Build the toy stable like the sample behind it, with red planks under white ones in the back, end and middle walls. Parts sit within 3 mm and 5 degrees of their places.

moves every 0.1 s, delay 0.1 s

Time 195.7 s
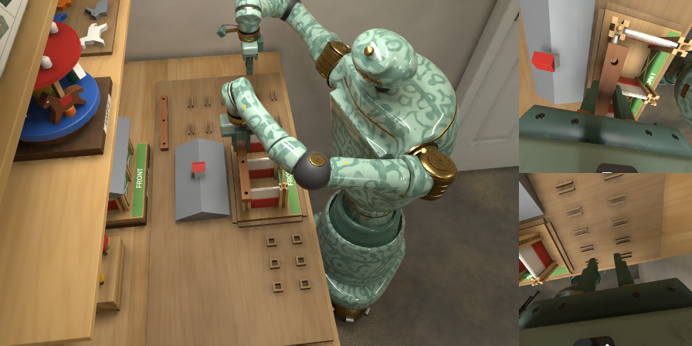C553 R490751547500600500489500599030e523727603 L485760473501600500599499512025e530713418

L498500520
L499500512
hold
hold
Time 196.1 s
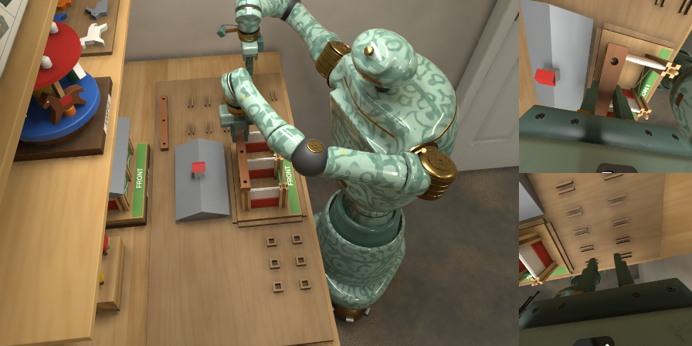C553 R490751547500600500489500599030e523727602 L484760480500600500599500513025e530713423

hold
hold
hold
L501501500
L501504499499500500500
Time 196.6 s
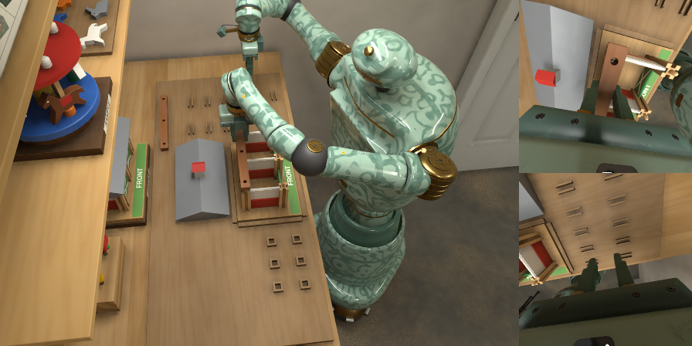C553 R490751547500600500489500599030e523727602 L484760480500600500599500513025e530713423

L501505499
L501504500
L501504500
L500504500
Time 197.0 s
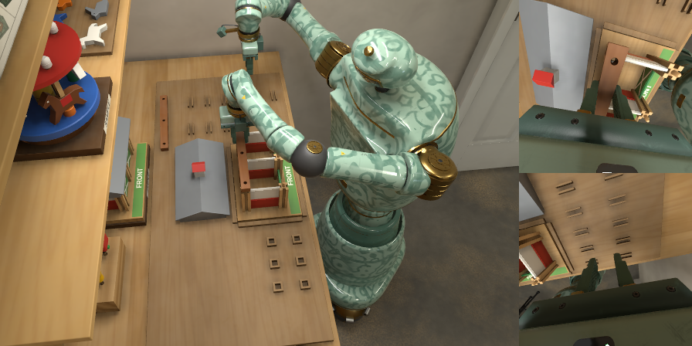C553 R490751547500600500489500599030e523727602 L484763480500600500599500512025e529715423

L500504500
L501504500
L501505500
L501504499
